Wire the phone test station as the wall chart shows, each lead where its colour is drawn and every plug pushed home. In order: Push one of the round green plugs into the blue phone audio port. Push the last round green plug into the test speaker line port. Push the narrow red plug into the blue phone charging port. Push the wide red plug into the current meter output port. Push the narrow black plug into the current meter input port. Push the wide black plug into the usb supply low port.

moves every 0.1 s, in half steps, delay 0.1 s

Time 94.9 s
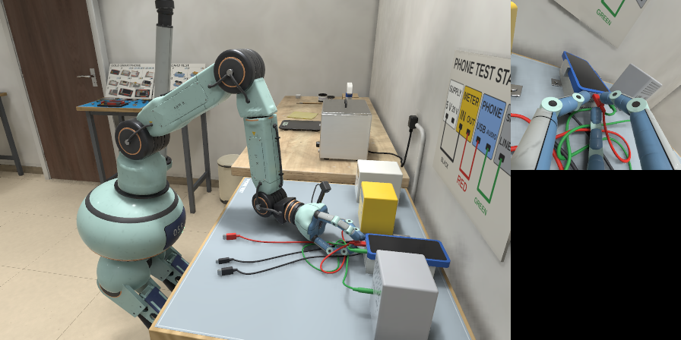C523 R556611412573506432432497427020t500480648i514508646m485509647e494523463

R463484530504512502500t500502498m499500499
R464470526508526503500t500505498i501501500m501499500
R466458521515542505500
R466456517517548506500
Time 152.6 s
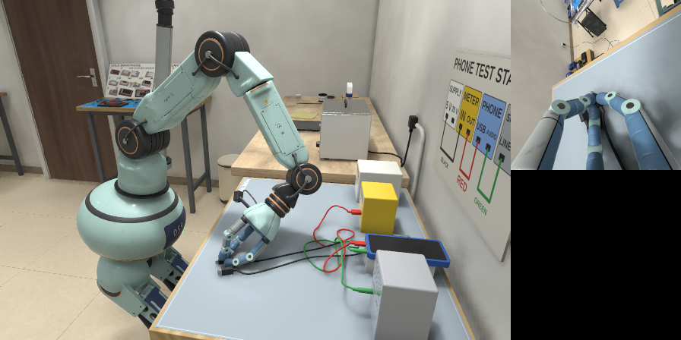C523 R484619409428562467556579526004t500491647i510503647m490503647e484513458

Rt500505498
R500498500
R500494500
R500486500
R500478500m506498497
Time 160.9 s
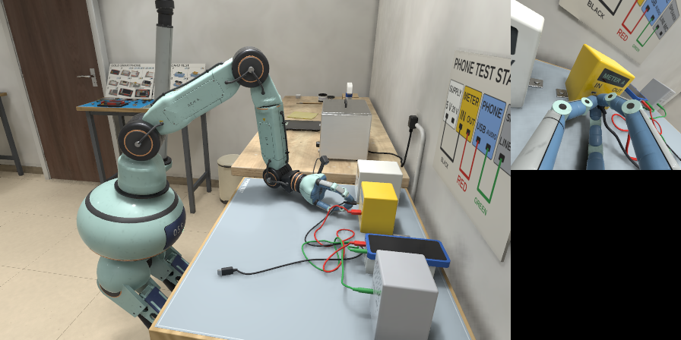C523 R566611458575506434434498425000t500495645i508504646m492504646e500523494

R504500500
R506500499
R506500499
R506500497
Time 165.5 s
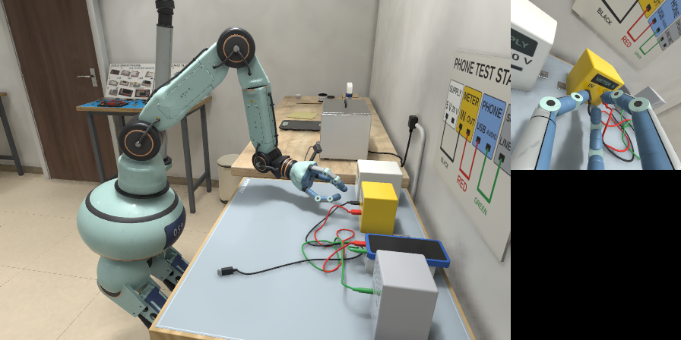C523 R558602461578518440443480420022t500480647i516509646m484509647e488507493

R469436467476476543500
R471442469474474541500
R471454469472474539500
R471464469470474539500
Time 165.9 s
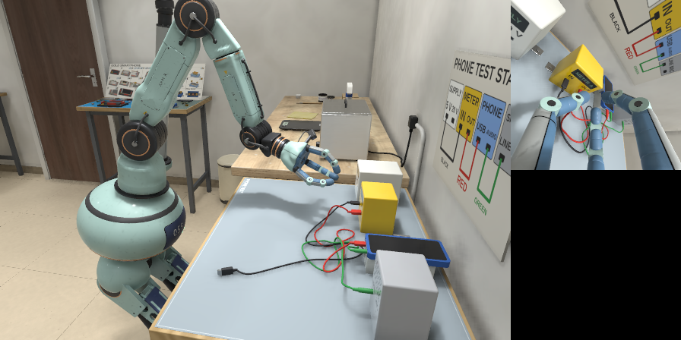C523 R551589454580534450470451418022t500481647i516509646m484509647e464489486

R473474472471472537500
R475480472471472537500
R475488472471472537500
R477494474471472537500
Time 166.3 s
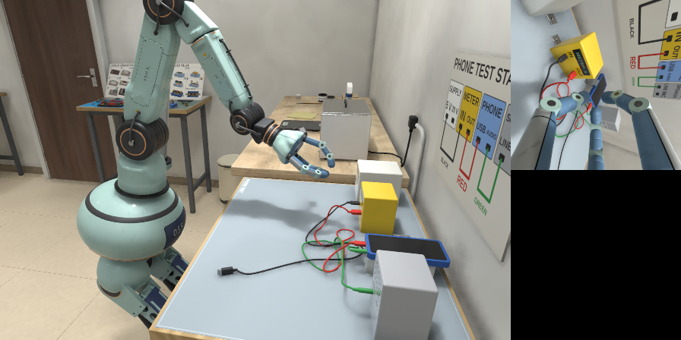C523 R545583448578546458504429429022t500481647i516509646m484509647e449482485

R477496474471472537500
R477498474473472537500
R477498474473470537500
R480498476473470537500
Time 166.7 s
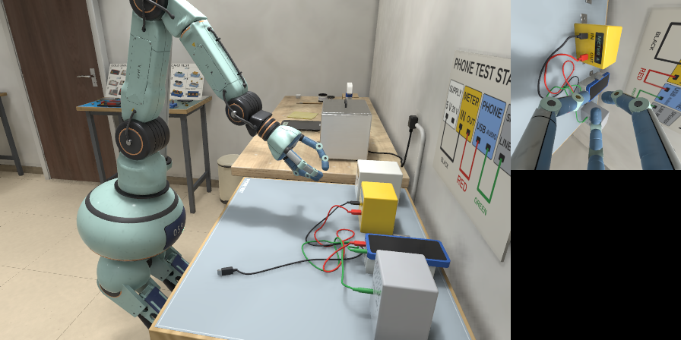C523 R540583443572559463538422450022t500481647i516509646m484509647e442480486

R480498476473468537500
R480498476475468537500
R477500474477466536500
R477500474479466534500
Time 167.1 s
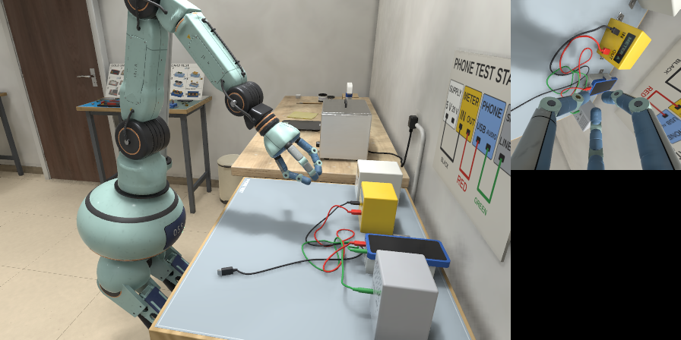C523 R535583438563571467568430478022t500481647i516509646m484509647e439480487

R479498474481464534500
R479498474483462534500
R479500474485460534500
R480500476485460534500
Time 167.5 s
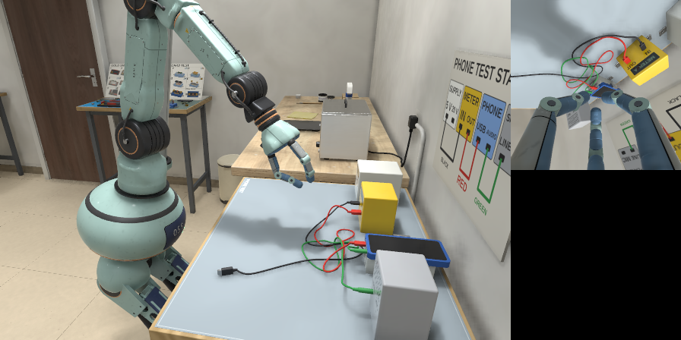C523 R530583433551581472585449509022t500481647i516509646m484509647e439480486

R480500476485460536500
R480500476487460535500
R480500476489458535500
R482500478491458533500
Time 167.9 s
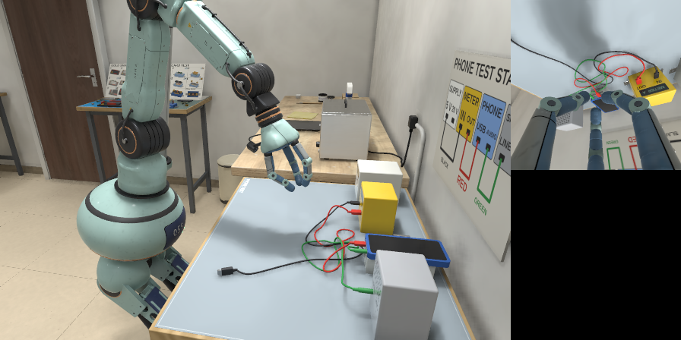C523 R525583428537590477588474541022t500481647i516509646m484509647e442480484

R482500478493460533500
R482500478493458535500
R482500478495458535500
R482500480497460534500
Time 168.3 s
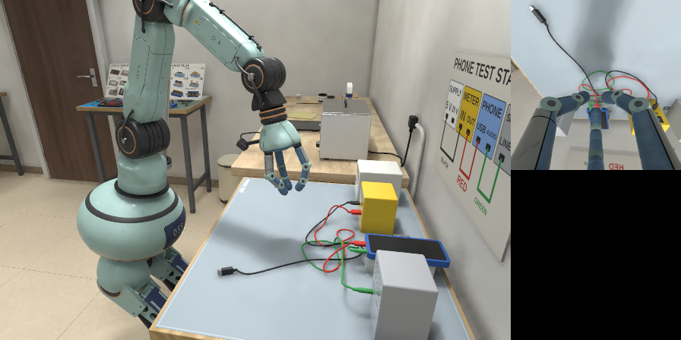C523 R520583423519596481573498568022t500481647i516509646m484509647e446482480

R484502479500460536500
R484508479502460536500
R484512477504460538500
R482516478506460540500
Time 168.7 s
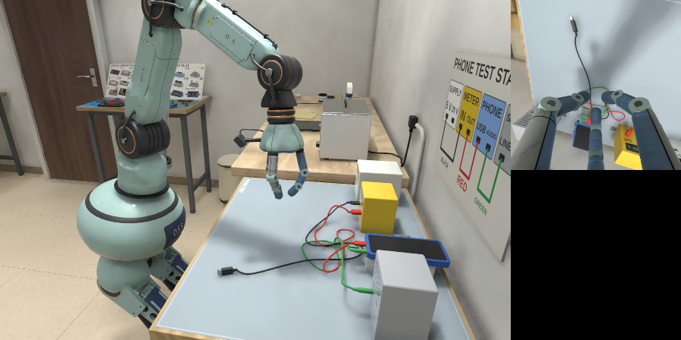C523 R516583418499599484547514587022t500481647i516509646m484509647e453485475

R484520479510462539500
R484524479512462539500
R484528479514464539500
R484532481516466541500
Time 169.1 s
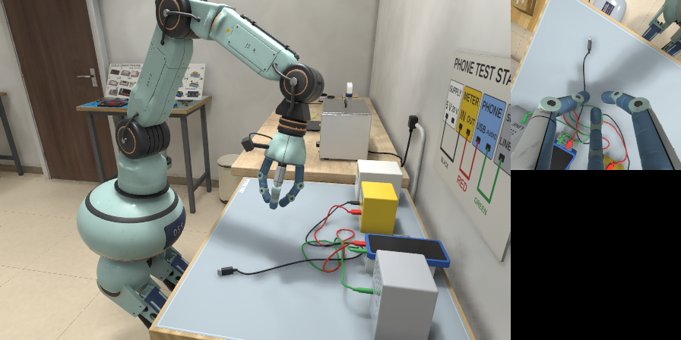C523 R511587414474596487514517598022t500481647i516509646m484509647e463492468

R484536481518470540500
R484540481520472540500
R484544479524472540500
R484546479526472540500
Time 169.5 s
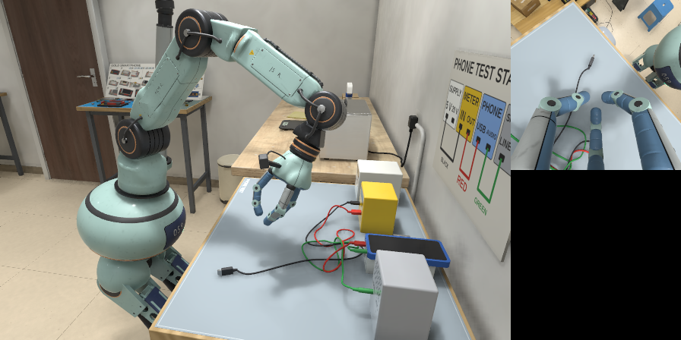C523 R507593410452587491490505599022t500481647i516509646m484509647e475503460

R484548479526474542500
R482550482526478542500
R478550482526482540500
R474548480526484536500
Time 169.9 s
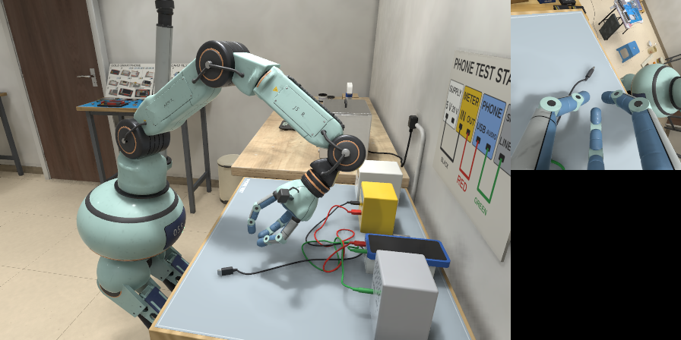C523 R503604405426567495472476593022t500481647i516509646m484509647e487520452

R472540485518490524500
R473528489509494511500
R482514496
R494504499
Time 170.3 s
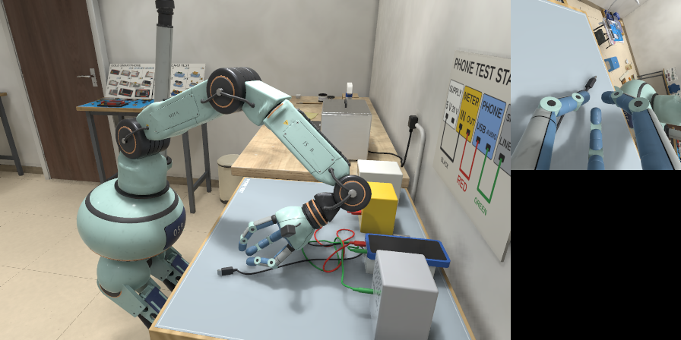C523 R497612402415553498471457586022t500481647i516509646m484509647e491532447

hold
hold
R482502496500502500500
R465504491500504500500
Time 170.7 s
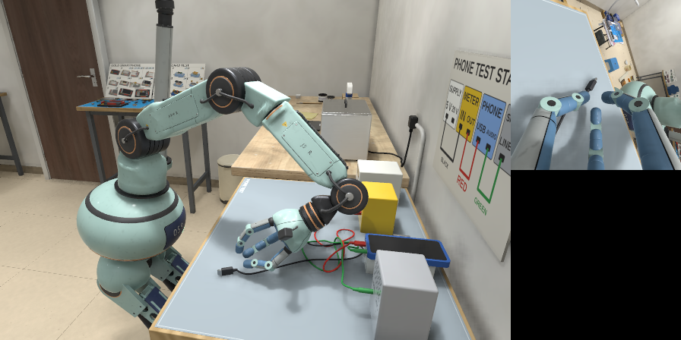C523 R495613402415553497471457585022t500481647i516509646m484509647e491532446

R459506488500504500500
R465510489500504500500
R477516492
R492522497
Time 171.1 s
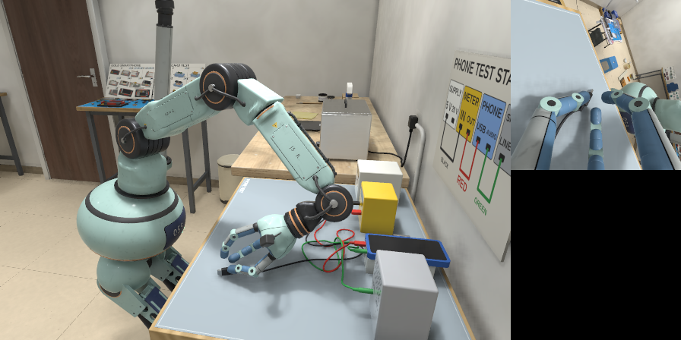C523 R487615399415553500473457586022t500481647i516509646m484509647e488529444

R498520500
R500514500
R500508500
hold
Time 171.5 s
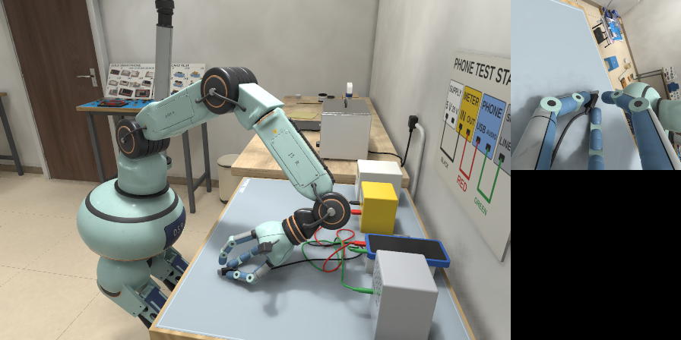C523 R487618399415553500473457586021t500482646i516509646m484510647e488531443

hold
R500502502500502500500t500505500i496498500m504497500
R500502502500504500500
R500504500t500505500i496497500m505497500
Rt500505500i496497500m505497500
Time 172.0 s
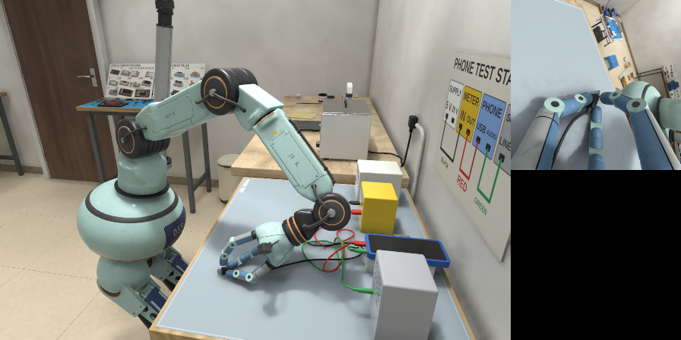C523 R487619399415553501475457587014t500486646i513508647m487508647e488532443

R500502500t500505500i496497500m505497500
R500502500t500499500i496498500m500499499
R500502500i495498500
Rt500503499i498499499m504496498
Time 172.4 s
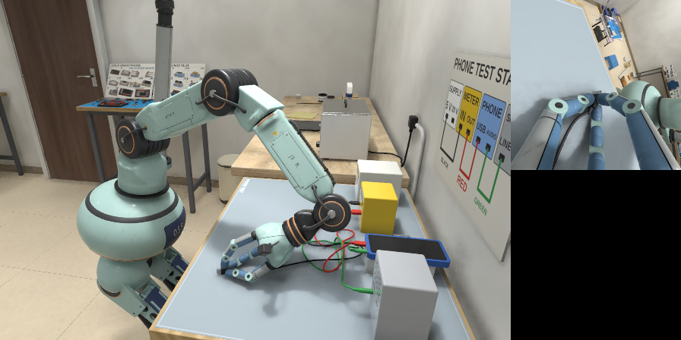C523 R487619399415553501475457587008t500488647i509505647m489508647e489532443

Rt500507498i495497497m509494497
Rm508494497
R500498500
R500492500t500505498i495497497
R500484500t500504498m506494496
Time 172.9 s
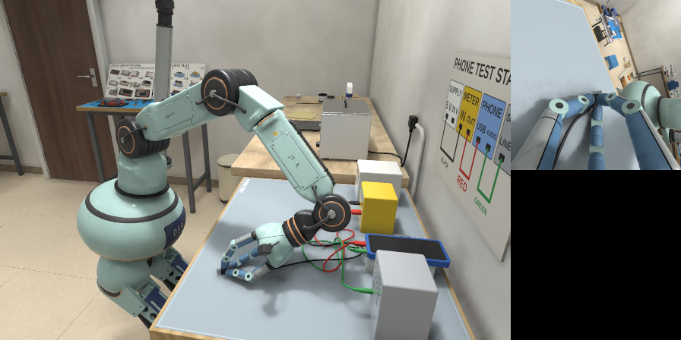C523 R487619399415553501475457587006t500489647i509505647m491507648e489532443

R500478500i497499498m505495497
R500476500i498499499
R500474500
R500478500m505495497
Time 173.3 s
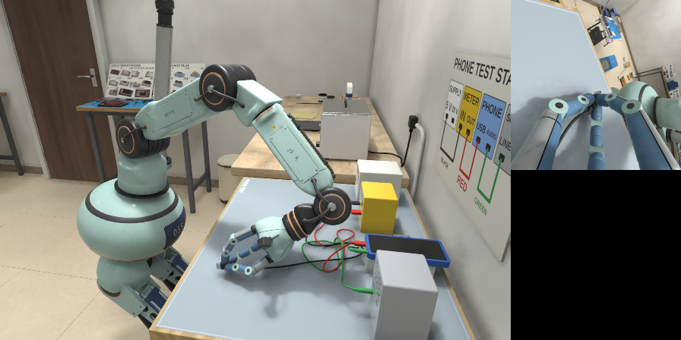C523 R487615399415553501475457587006t500489647i508504646m490507648e488529444

R500486500
R500494500
hold
hold
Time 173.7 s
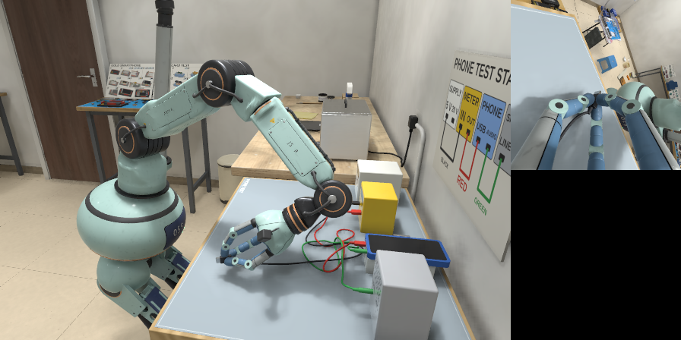C523 R487611399415553501475457587006t500489647i508504646m490507648e487527444

hold
B500505500
B500513500
B500522500
B500526500
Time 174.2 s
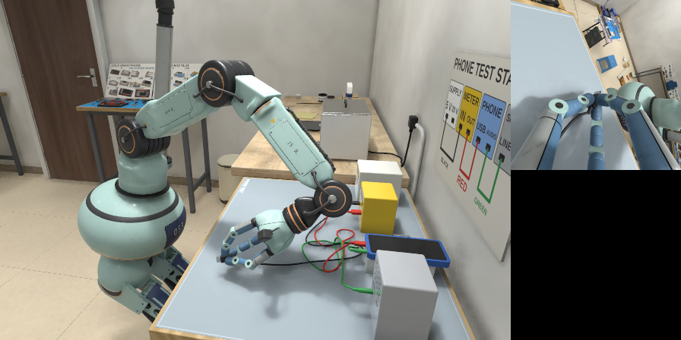C523 R487611401415553502475457587006t500489647i508504646m490507648e487527446

B500528500
B500525500
B500518500
B500509500
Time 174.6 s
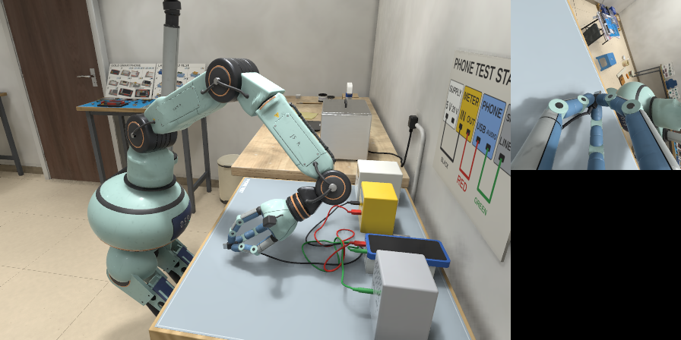C523 R490611413415553501475457587006t500489647i508504646m490507648e490527458

hold
hold
R500500498t500505497i499499499m504494497
hold
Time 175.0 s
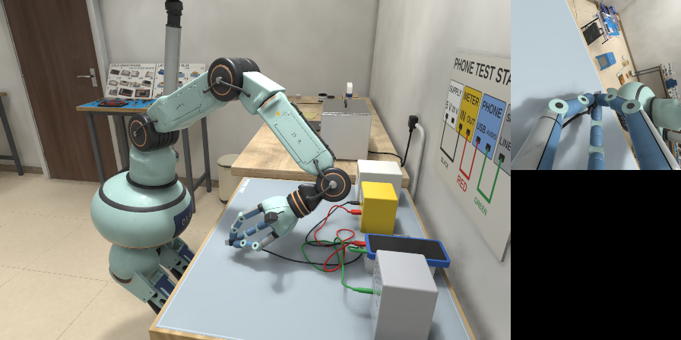C523 R490611415415553501475457587006t500489647i508504646m490507648e490527460

hold
hold
R501494508500508498500t500507497i497498499m506494496
R502490516500518498500t500510495i493495496m510491493
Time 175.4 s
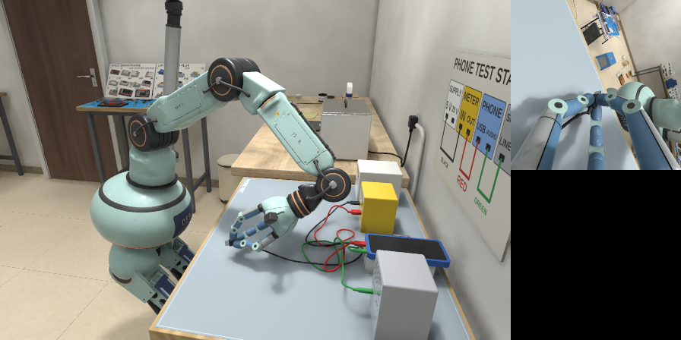C523 R490611415415553501475457587006t500489647i508504646m490506648e490527460

R504488522500524498500t500512494i491494495m512490492
R504488524500524498500
R505486528500526496500i493495496
R507486529502528496500
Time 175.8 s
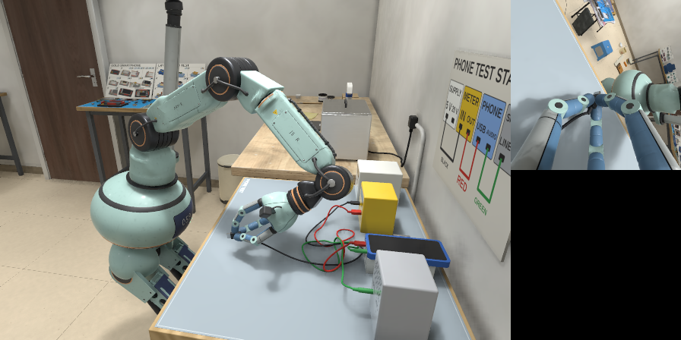C523 R491609420417554514488458590004t500489647i507503645m491506647e489527459

R507486531502530496500i492495495m512489492
R507486535500530496500t499513493i491494494m514489491
R510486539500534496500t499511495i493496496m511490493
R510486543500536498500t499512494i492495495m512489492
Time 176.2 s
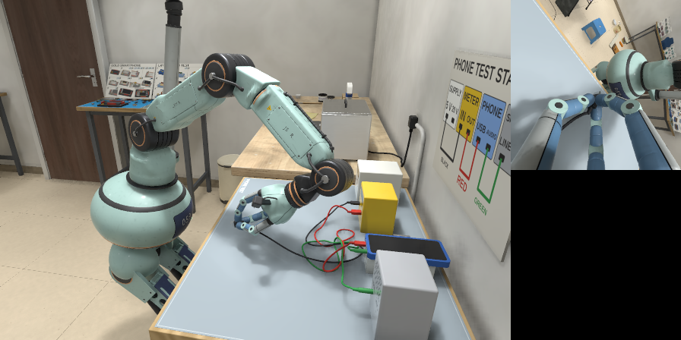C523 R493606427424557531506459591004t500489647i507503645m491506647e487524458

R512486543500536498500t499513493i491494494m514488491
R515488547500536496500t499515492i489493493m515487489
R515488551498540498500t499515492m516487489
R517488551498542500500t499515492
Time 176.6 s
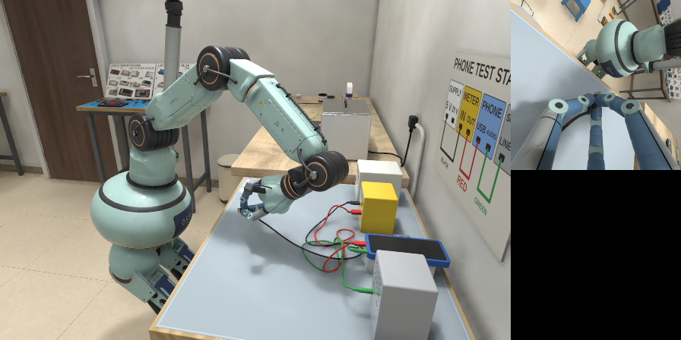C523 R496603438436559550530459586004t500489647i507503645m491506647e484520459

R519488552496542502500t499515492
R522490556494544505500
R524492558493546509500
R526494558493548513500
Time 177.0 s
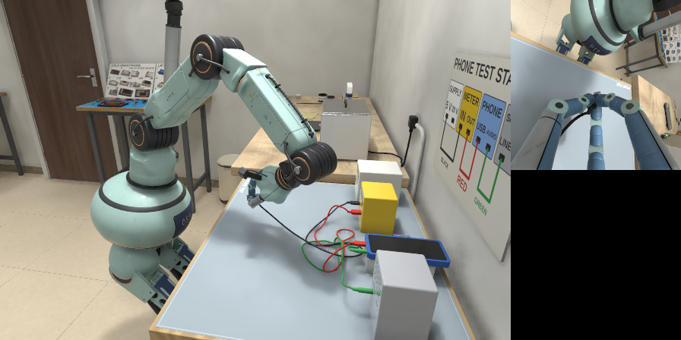C523 R501601450454560565556463574004t500490647i507503645m491506647e481514461

R530494557494550519500
R532494559494552523500
R532498557496552524500
R534498555499552528500
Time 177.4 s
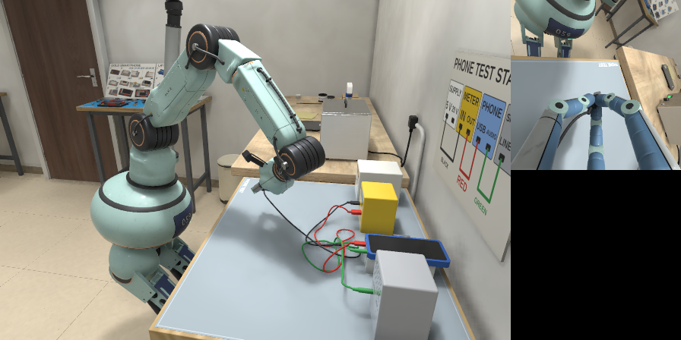C523 R508599464472559576584476549003t500490647i507503645m491506647e478509465

R537500555501552532500
R537502551505552532500
R539504548509554533500
R541506546514554537500
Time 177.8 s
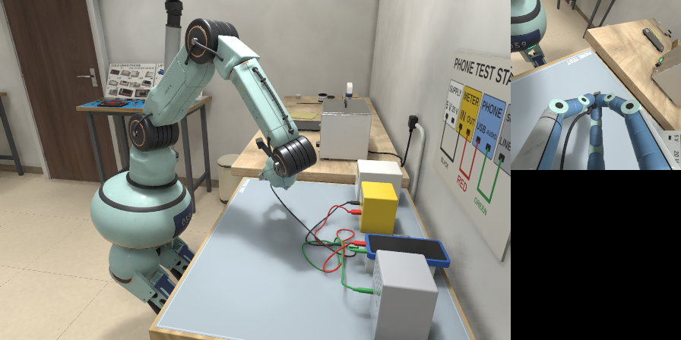C523 R516599476490554584599498514003t500490647i507503645m491506647e477506468

R540506544517552534500
R542508540519552534500t499515492i490493494m516486489
R542510536521552534500
R544510534521552532500
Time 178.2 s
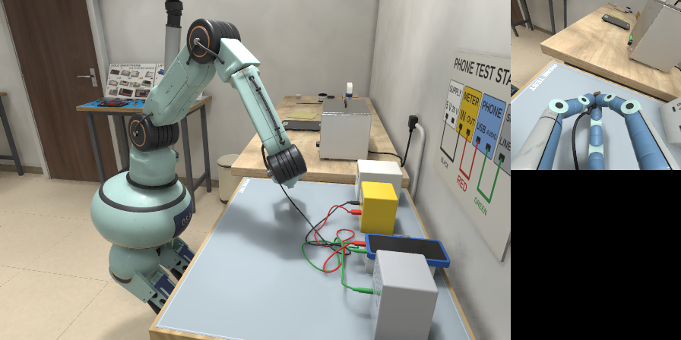C523 R526600485511544589594525476003t500490647i507503645m491506647e478507469

R543510532523552530500
R543512528525552528500
R543512524526550524500t500514492i486493490m518489488
R542512520526548520500
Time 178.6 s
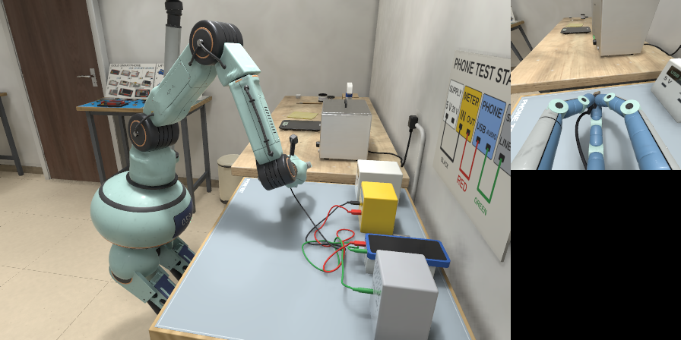C523 R536602492536534587570551451003t500490647i507503646m491506647e480507470

R542514518526548516500
R540512518525546514500
R538512514523544510500
R539514512523544508500
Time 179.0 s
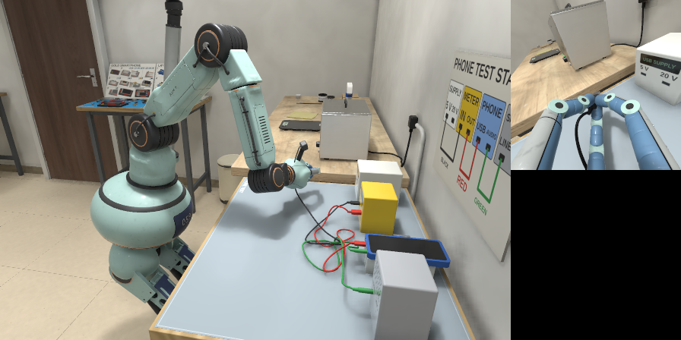C523 R546604496561524575544569443003t500490646i507503645m492507647e483509472

R537514508521542506500
R535512507518540502500
R535512505516540500500
R533512505512536501500
